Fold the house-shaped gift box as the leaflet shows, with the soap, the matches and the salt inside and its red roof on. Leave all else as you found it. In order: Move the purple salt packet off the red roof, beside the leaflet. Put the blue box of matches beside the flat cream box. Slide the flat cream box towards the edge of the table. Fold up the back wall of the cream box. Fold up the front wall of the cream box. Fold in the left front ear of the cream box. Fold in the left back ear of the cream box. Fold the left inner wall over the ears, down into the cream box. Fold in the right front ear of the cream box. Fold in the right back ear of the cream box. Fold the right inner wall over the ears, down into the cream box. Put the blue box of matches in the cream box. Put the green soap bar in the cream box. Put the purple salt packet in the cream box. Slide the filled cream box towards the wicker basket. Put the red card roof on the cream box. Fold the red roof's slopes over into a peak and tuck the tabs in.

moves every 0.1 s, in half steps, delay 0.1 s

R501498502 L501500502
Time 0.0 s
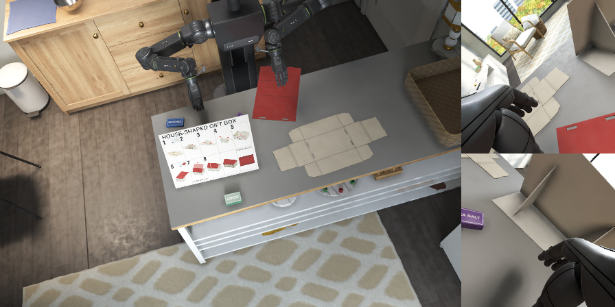C559 R410912576500600500524500403081t513490603i518589604m503590605r489590602l476588586e340887635 L510885583500600500476500597081t513510603i518411604m503410605r489410602l476412586e565827650

R487504499498502501500t500501500i500499500r500496500l500497501e498508512 L486508497498506501500
R462512491496508500500t500513503i500493502m500496500e496530534 L463522489494516500500
R433522483493512498500t500502501i500498501m500497500r500498500l500499500e499556556 L434538479490528502500
R407532477491518499500t500500501i500499500m500497500l500499501e498562576 L409552471486540503500
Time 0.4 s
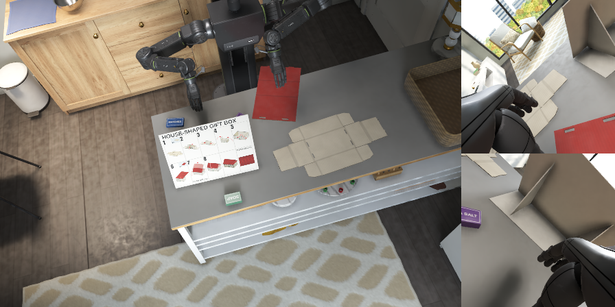C559 R406914575500600499522498402077t513497605i518585606m503587605r490586602l476585587e340891639 L506888581500600498482502598081t513510603i518411604m503410605r489410602l476412586e563828647

R389538475491522499500e496550588 L394560467484546504500
R380540474489524500500t500499500e494526588 L387566465483550505500
R378540473489524500500r500499500l500501500e494510582 L385568464483550505500
R377540471488524503500e496510572 L383568465483552505500
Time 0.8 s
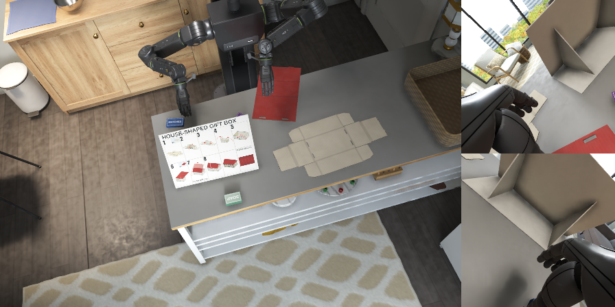C559 R392919570502600494512494401080t512493604i518585605m503586605r490587602l476584588e340897648 L492896576498600492502508600081t513510603i518411604m503410605r489410602l476412586e559830639

R386536474488522503500 L382568463482552503500
R402532476490520502500 L382570463482552503500
R429524483492514501500 L385570464483552505500
R458514491 L389570464483552505500e442574435
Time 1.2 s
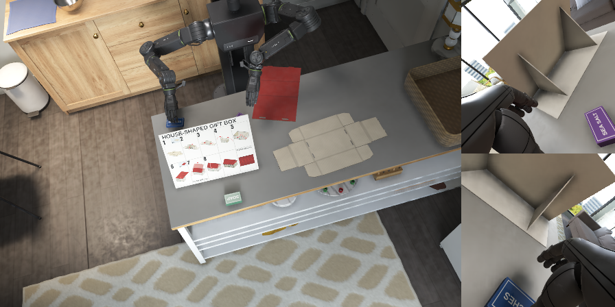C559 R375924566500599489501489401080t512493604i518585605m503586605r490586602l476585588e340899658 L474906569494599484528517594081t513510603i518411604m503410605r489410602l476412586e550838627

L403570467486544503500e441566444
R494500500 L423572474496534500500e439550455
L448572484507522495500e445544464
L472572490515512490500e454542471
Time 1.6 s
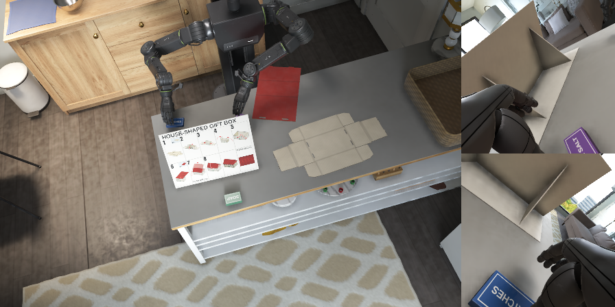C559 R371926565500599487499487401080t512493604i518585605m503586605r490586602l476585588e340901660 L458918564489598482550521584081t513510603i518411604m503410605r489410602l476412586e539849616

L487558494515504490500e470536479
L497538499
hold
L501506502502500499500
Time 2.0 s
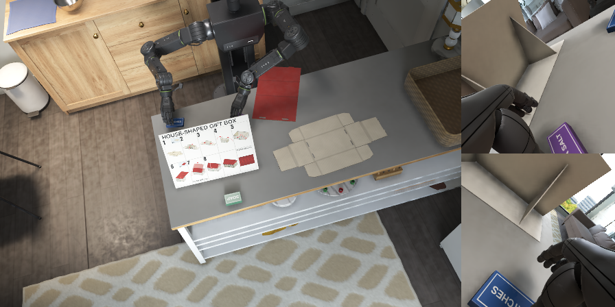C559 R371926565500599487499487401080t512493604i518585605m503586605r490586602l476585588e340901660 L457925563493599489552513584081t513510603i518411604m503410605r489410602l476412586e536853614

hold
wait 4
R503496503 L503498503
hold
hold
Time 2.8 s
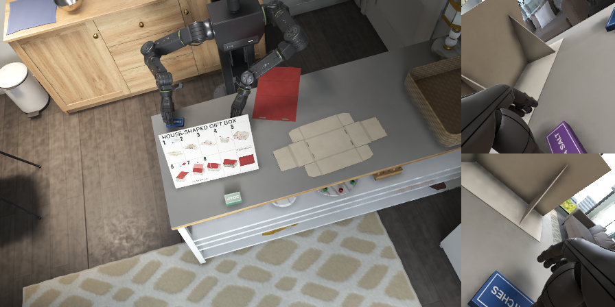C559 R371926565500599487499487401080t512493604i518585605m503586605r490586602l476585588e340901660 L457926563493599489552512584081t513510603i518411604m503410605r489410602l476412586e536853614

L501498504
hold
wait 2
R500520504511500500500 L501522502509500494500e491516493
R500542504519500499500 L501544502515498490500e482530488
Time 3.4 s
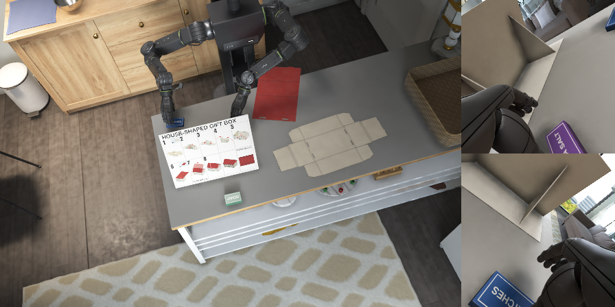C559 R371926565500599487499487401080t512493604i518585605m503586605r490586602l476585588e340901660 L457926563493599490552512584081t513510603i518411604m503410605r489410602l476412586e536854614

R500562504522502500500 L499562503519498488500e476544484
R500568504520502501500 L499566503515498490500e481556484
R500562504 L500562504510500494500e493564488
R501552504506500500500 L501554504
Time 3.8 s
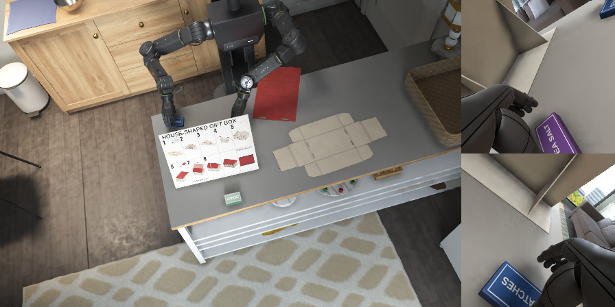C559 R371933565500600497498497400080t512493604i518585605m503586605r490586602l476585588e339899658 L457933564498600497552503586081t513510603i518411604m503410605r489410602l476412586e533859612

R501536504 L501538504
hold
R501508502
hold
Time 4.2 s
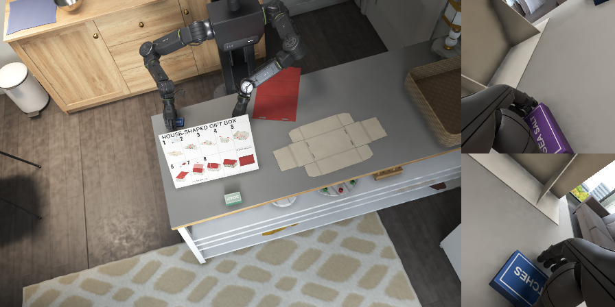C559 R371940566500600500498500400080t512493604i518585605m503586605r490586602l476585588e339899658 L457940564500600500552500585081t513510603i518411604m503410605r489410602l476412586e533866611

hold
hold
Rt500505500i500494500m500495500r500495500l500496502 Lt500495501i500505501m500505500r500505500l500503502
hold
Rt500505500i500494500m500495500r500495500l500496502 Lt500496501i500506501m500505500r500505500l500503502
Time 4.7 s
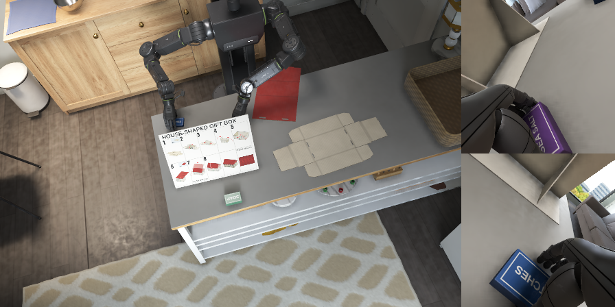C559 R371940566500600500498500400074t513496605i518582605m503583605r490583602l477582589e340899658 L457941564500600500552500585081t513508604i518414605m503413605r490413602l476414587e533866611

Rt500504500i500494500m500495500r500495500l500496502 Lt500494500i500505500m500505500r500505500l500504502
Rt500505500i500494500m500495500r500495500l500496502 Li500505500m500505500r500505500
Rt500505500i500494500m500495500r500495500l500496502 Lt500496500i500504500m500505500r500505500l500503502
Rt500505500i500494500m500495500r500495500l500495501 Lt500498500i500505500m500505500r500505500
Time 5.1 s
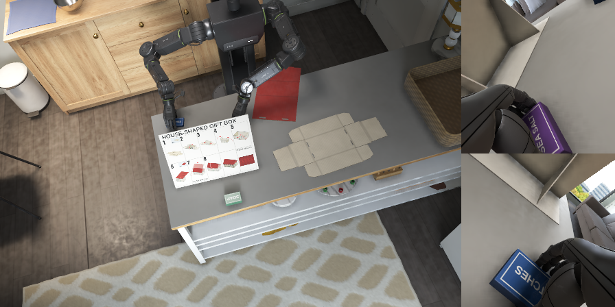C559 R371940566500600500498500400060t513502605i518573605m503576605r490576602l476577591e339899658 L457941564500600500552500585069t513501604i518421605m503420605r490420602l476418589e533866611

Rt500505500i500494500m500495500r500495500l500495500 Lt499500500i500499500m500505500r500505500l501503501
Rt500504500i500495500m500495500r500495500l500495500 Lt500499500m500505500r500505500l500505502
Rt500504500i500495500m500495500r500495500l500495500 Lt500493501i500502500m500499500r500501500l500504501
Rt500499500i500500501m500495500r500495500l500494500 Lt500487501i500506500m500499500
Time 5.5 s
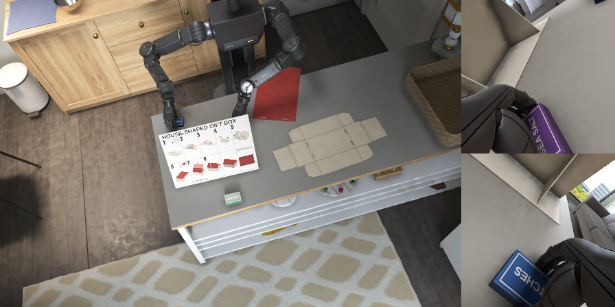C559 R371940566500600500498500400051t513506605i518568605m503571605r490570602l477570592e339899658 L457941564500600500552500585069t513503604i518420605m503423605r489424602l477424591e533866611

Rm500495500r500495500l500495500 Lt500483501i500508501m500501500r500501500
Rm500495500r500495500l500495500 Lt500486501m500504500
Rt500504500i500499499m500501500l500499500 Lm500505500l499498499
Rt500510500i500496499m500501500r500499500 Lt499487500i500508500
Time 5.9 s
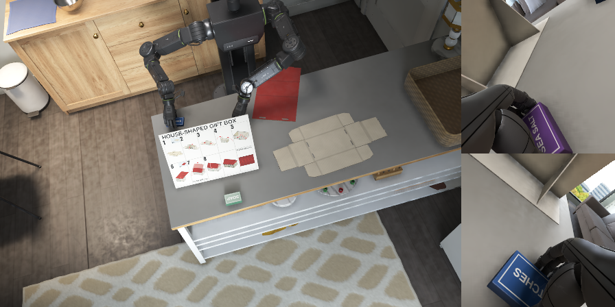C559 R371940566500600500498500400051t513504604i518568606m503566605r490565602l476564592e340899658 L457941564500600500552500585065t513500605i518422606m503422605r489422602l477428593e533866611

Rt500515499i500494499m500499499
R501488502m500497499r500498499 L501490504i500507500
R499472503t500513499i500493499m500495499l500499500 L503470503
R487458499503508501500i500492499 L515450505500498500500
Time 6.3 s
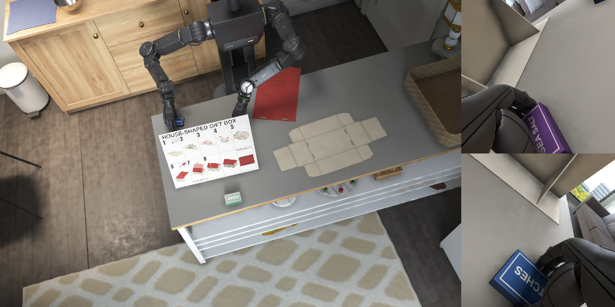C559 R371940566500600500498500400047t513507604i518567605m503567605r489567602l476564592e339899658 L457940564500600500552500585065t513500604i518423605m503422605r489422602l477429593e533866611

R465450492505520502500 L535432508498492501500
R440454485510534504500 L559426513496488501500
R414460478513546506500e490464465 L584426516494486502500e577450538
R402468474513550506500e487446462 L594438519493486503500e584456544
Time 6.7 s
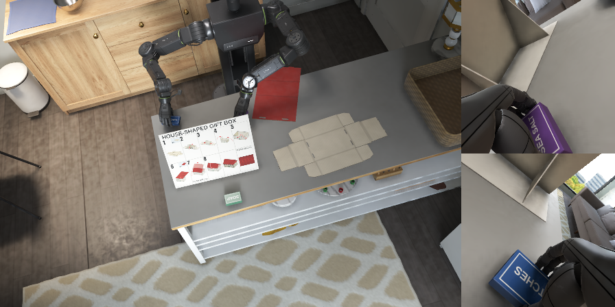C559 R364933564499600504485504401047t513507604i518567605m503567605r489566602l476563592e339896655 L464930565499600498548502588065t513500604i518423605m503422605r489422602l477428593e541859614

R404476476513550506500e487442462 L594452521493486503500e578464544
R411480477513546506500 L587466519494486502500e573480542
R417486479511542506500 L581476520494486502500e566488541
R418488479510538504500 L578480518496488501500e564494541
